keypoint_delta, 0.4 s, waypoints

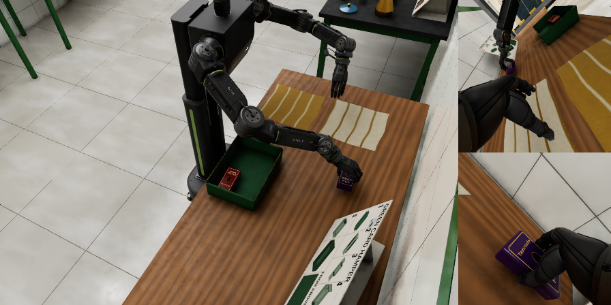R 397 1221 919, 15 99 -6, 92 -16 -36, 54, tips 14 3 105, 17 70 105, 3 70 105, -10 70 102, -23 70 91. L 410 1146 1361, 0 100 0, 29 0 96, 77, tips 13 6 105, 18 -84 106, 4 -84 106, -11 -85 102, -23 -84 88. Base. Camera 2075, -5 75 66, 100 7 0

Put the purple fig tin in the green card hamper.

R486482507513498496488502506t500540492i500478496m500489498r500496500l501498500 L500500500502500505500500496t500499501i500500500m500500500r500500500l500500500 B499500500
